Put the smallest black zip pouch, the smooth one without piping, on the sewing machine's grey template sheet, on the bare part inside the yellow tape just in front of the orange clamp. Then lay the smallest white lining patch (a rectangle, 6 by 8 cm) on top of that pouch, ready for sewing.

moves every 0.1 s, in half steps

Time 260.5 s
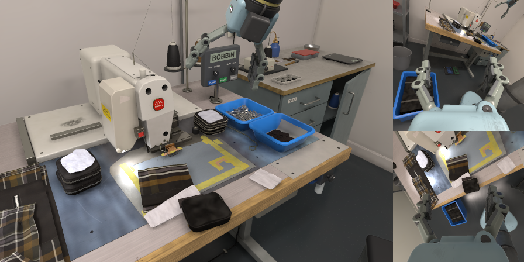C529 R512540374466590528594531514104e607473377 L479600160478507597589460523104e561565129

hold
hold
R500504498500496500500
R498508498500490498500
R494514498500482498500
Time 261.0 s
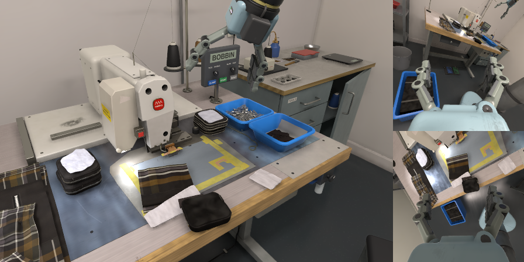C529 R512541373466590527594530517104e607474377 L479601160478507597589460523104e560565129

R492520498498476498500
R492526496498470496500
R490532496500466498500 L502498500
R488536494502460498500
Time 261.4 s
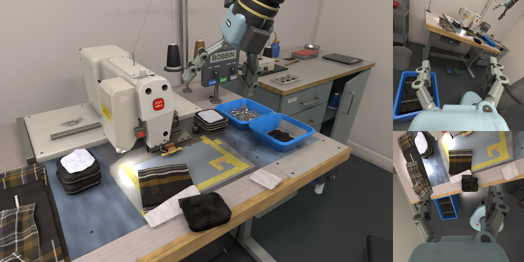C529 R510546373464591520590528534104e608480379 L479600160478507597589460523104e561565129

R486540494502454500500
R486544494502450502500
R488548492502448504500
R488550494506446506500
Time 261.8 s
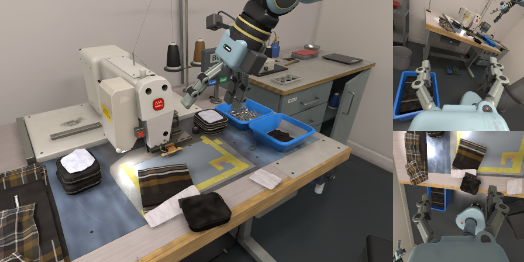C529 R507557371458590505569528567104e609491381 L479601160478507597589460523104e561565129

R488552494508446510500e508562502
R488554494510446512500
R490554494512446514500
R492554494514446516500
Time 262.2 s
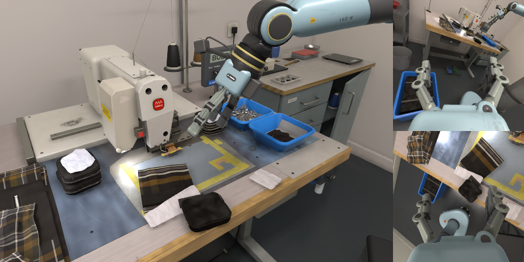C529 R504568370450587493534527590104e611506381 L479600160478507597589460523104e560564129

R494554494516450518500
R496554494518454518500
R498552496518458518500
R500550496518460518500
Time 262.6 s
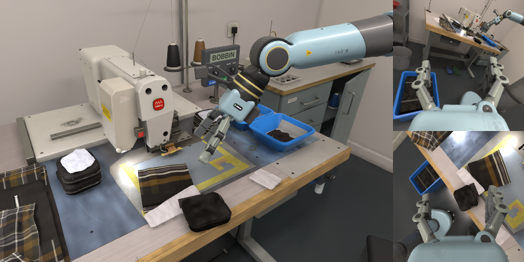C529 R503580369443581484497517598104e614519378 L479600160478507597589460523104e560564129

R502548496518464518500
R504544496518470516500
R506538498518474514500
R504534498516478512500
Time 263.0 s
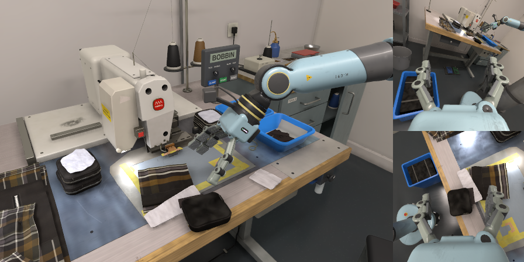C529 R504589368438576480472502596104e617528375 L479600160478507597589460523104e560564129

R504528498514482510500
R504522498510486508500
R504516498508490506500
R502508498
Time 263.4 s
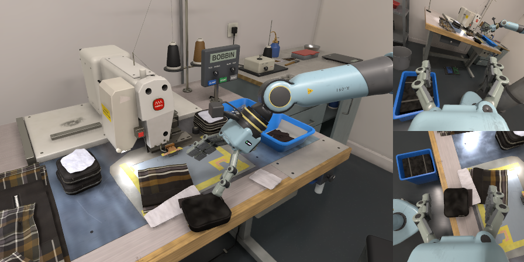C529 R504594368435573479462493592104e618533373 L479600160478507597589460523104e560564129

hold
R500500500500500500500
hold
hold
L500500500
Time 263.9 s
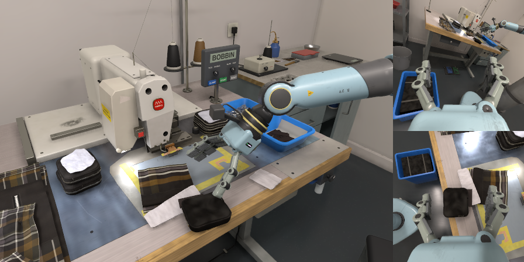C529 R504595368435573480461491592104e619533373 L479600160478507597589460523104e560564129

R500508500e500506502 L500510500e500512498
R500524500e500520504 L500526500e502528498
R500540500e500534502 L500540500e502542498
R500546500e498540502 L500544500e500544500
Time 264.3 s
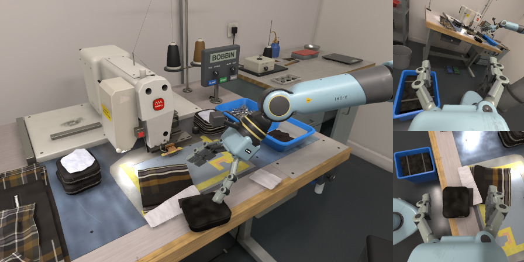C529 R504600368435573480461491592104e618538373 L479606160478507597589460523104e560570129

R500544500e498538502 L500544500e500544498
R500534500e498526506 L500534500e504540496
R500516500e498510506 L500516498e504522496
hold
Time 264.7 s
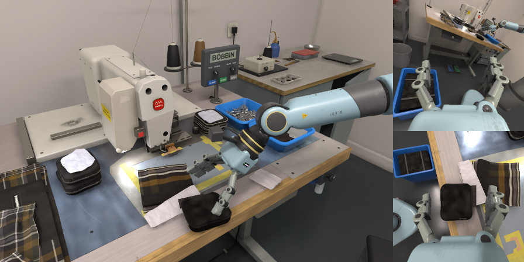C529 R504607368435573479462491592104e618543374 L479613160478507597589460523104e561578129

hold
hold
hold
R506510502
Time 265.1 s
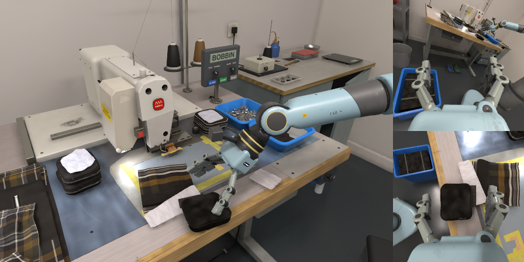C529 R504607368435573479461491592104e618543374 L479613160478507597589460523104e561577129

R514522506502500502500
R518532508
R516536506
R512538504502498500500
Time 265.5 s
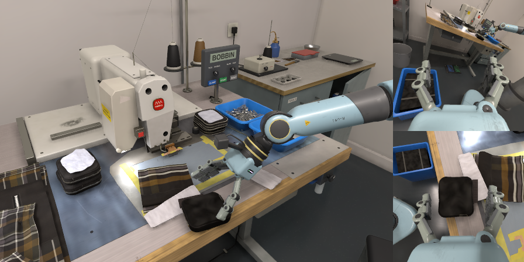C529 R507614369434572480461490592104e620546372 L479613160478507597589460523104e561577129

R510536504
R508530502
R504522502
R502512500
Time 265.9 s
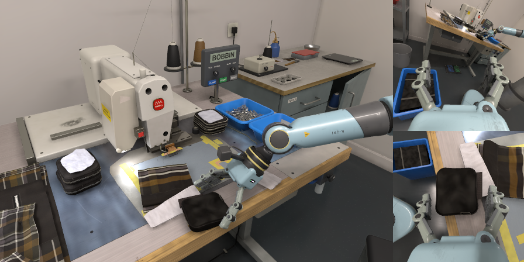C529 R509620369434573480461489591104e621553369 L479613160478507597589460523104e561577129

hold
hold
hold
R500498500500500500460
hold
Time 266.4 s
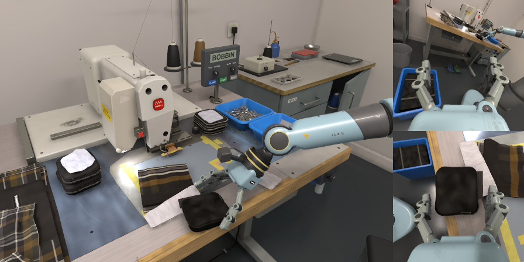C529 R509621370434573480461489591104e621553369 L479613160478507597589460523104e561577129

hold
hold
hold
hold
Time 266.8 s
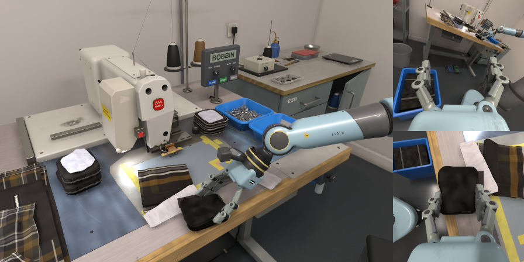C529 R509620370434573480461489591066e621553369 L479613160478507597589460523104e561577129

R500500500
R500488500
R500472502
R500456510500502500500
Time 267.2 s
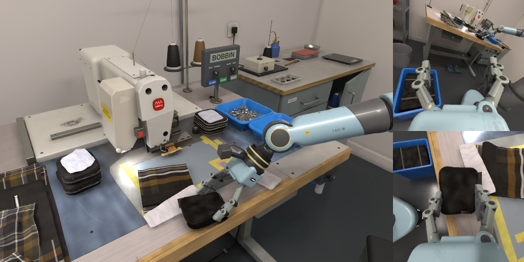C529 R509618370434573480461489591065e621549371 L479613160478507597589460523104e561577129

R500448514
R500456516500502500500
R498472516500502500500
R498486510
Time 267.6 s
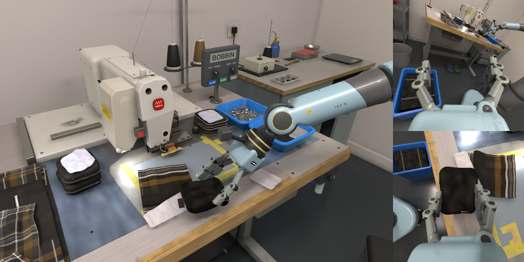C529 R509609373434573481462489592065e619535377 L479613160478507597589460523104e561577129

hold
hold
hold
R500500518500504500500
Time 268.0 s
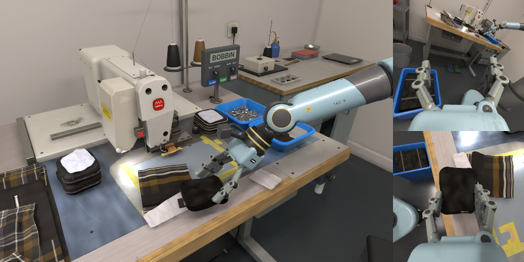C529 R509609374434573481463490592065e619534377 L479613160478507597589460523104e561577129

R500498540500508500500
R499498568500510502500
R499498590500514502500
R499498604500518500500
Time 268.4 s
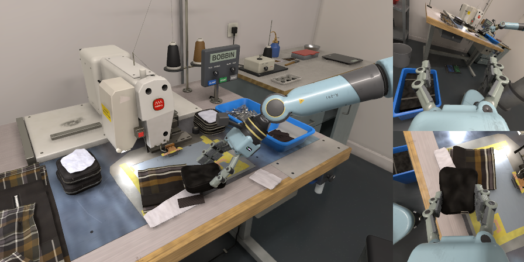C529 R508608390432572487471490595065e618535377 L479613160478507597589460523104e561577129

R499498612500518500500
R499500614500518500500
R499500614502520500500
R499504606502518500500
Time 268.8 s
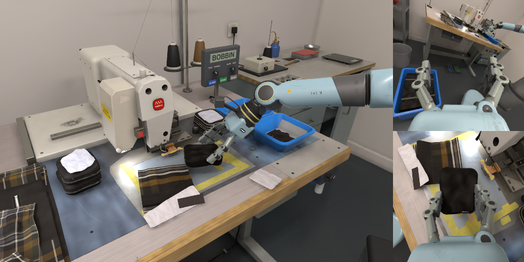C529 R508608414431572496484490598065e613544374 L479613160478507597589460523104e561577129

R499510590502516500500
R499520554
R500526524502506500500
R500518506
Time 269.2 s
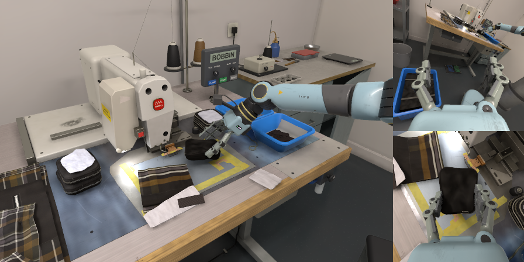C529 R508612424431572500490490599065e604552371 L479613160478507597589460523104e561577129

hold
R500500500
hold
R500500500
R500506502
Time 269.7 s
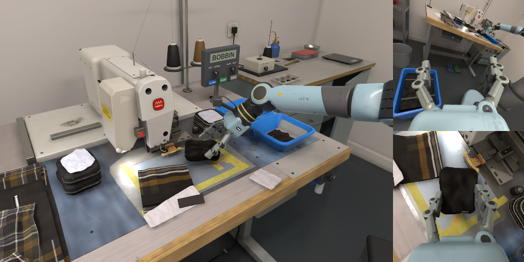C529 R508613424431572501490489599065e603552371 L479613160478507597589460523104e561577129

R500516504
R498520504
R498520502
R498518500
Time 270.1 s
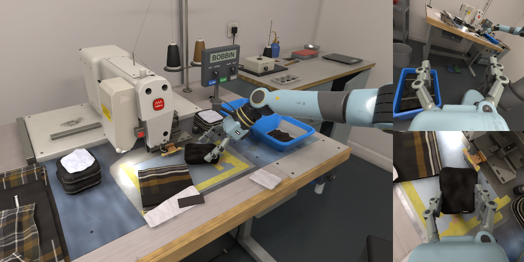C529 R507617425431572501490489599065e600555369 L479613160478507597589460523104e561577129

R500518500
hold
hold
hold
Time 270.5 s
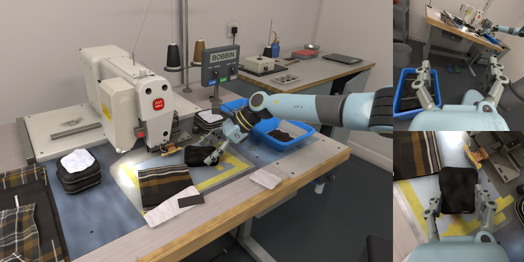C529 R507619425431572501490489599065e599556368 L479613160478507597589460523104e561577129

hold
R500500500498500500536
hold
hold
hold
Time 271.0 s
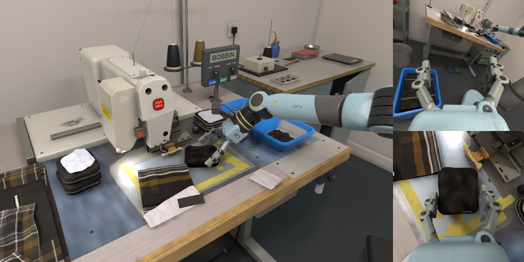C529 R507619425431572500490490599088e598556368 L479613160478507597589460523104e561577129

hold
hold
hold
hold
R500484500
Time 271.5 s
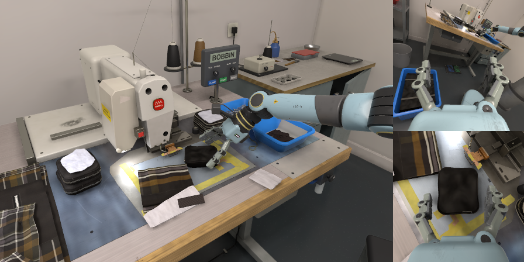C529 R507619425431572500490490599101e598556368 L479613160478507597589460523104e561577129

R502468500502498498497
R512452498504494494500
R520446492504490490492
R532466484504484482500
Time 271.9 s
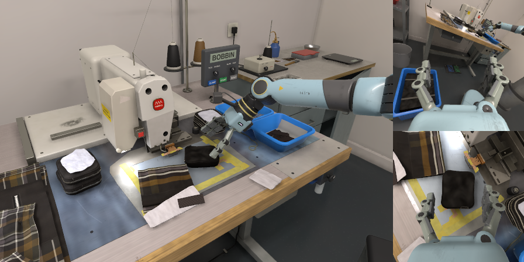C529 R510609424435576499485488598092e604550372 L479613160478507597589460523104e561577129

R542494478506478476493
R546508477508476474500
R546508477508476474494
R546506477508476474500
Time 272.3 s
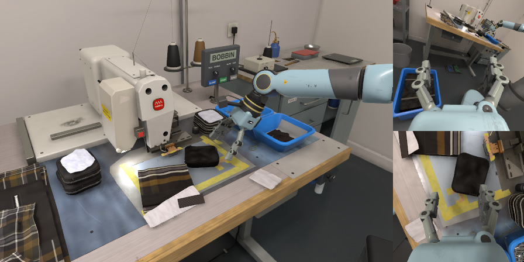C529 R520611419452587495466487593080e609544375 L479613160478507597589460523104e561577129

R546506479508476474494
R548508479508476474500
R548508479508476474493
R548506477508476474500
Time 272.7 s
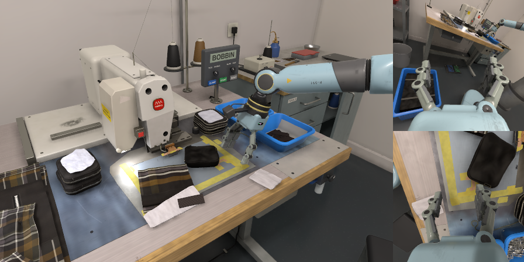C529 R530613414470595494447489584068e612538376 L479613160478507597589460523104e561577129

R546506479508476474494
R546506479508476474500
R546506479508476474495
R544504481506478476500
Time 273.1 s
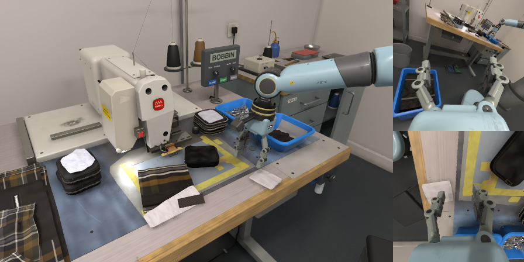C529 R540614410489599497432495573058e614533378 L479613160478507597589460523104e561577129

R538504482506482480500
R528504488504486484500
R518502492502490490500
R508500496
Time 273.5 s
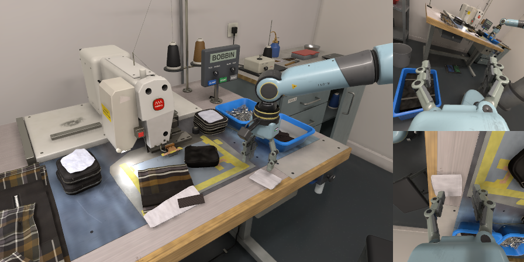C529 R545615408499600500425500566058e615531378 L479613160478507597589460523104e561577129

hold
hold
hold
R502512498500502500466
R502524496
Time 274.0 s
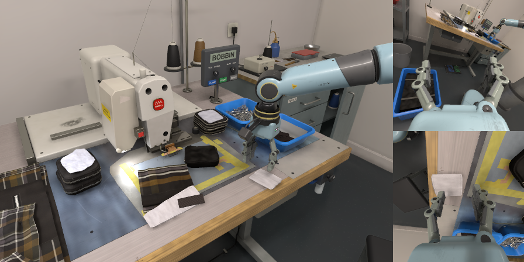C529 R545616407499600500425500566055e615532378 L479613160478507597589460523104e561577129

R502530494
R502528494
R500526496500502500500
R500522498
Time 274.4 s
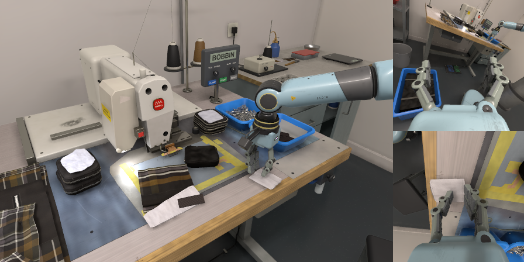C529 R545622406499600500426500567024e615540375 L479613160478507597589460523104e561577129

R500520500
R502516500
R502510500
hold
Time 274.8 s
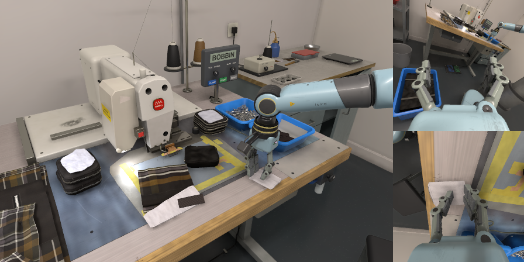C529 R545624407499600500426499567023e614544374 L479613160478507597589460523104e561577129

hold
R500508500498500500491
R498508504498500500490
R496508504500500500490
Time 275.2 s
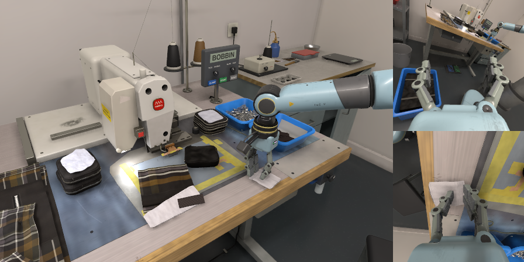C529 R545624407499600500426499567018e614545374 L479613160478507597589460523104e561577129

R496508504500500498491
R496506504498500500493
R496506504
R496504504498500500495
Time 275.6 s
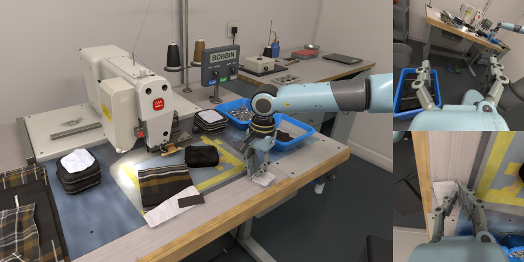C529 R544624408500600500426500567004e612547373 L479613160478507597589460523104e561577129

R496504504
R494502506 L500500502
R494500508
R492488508
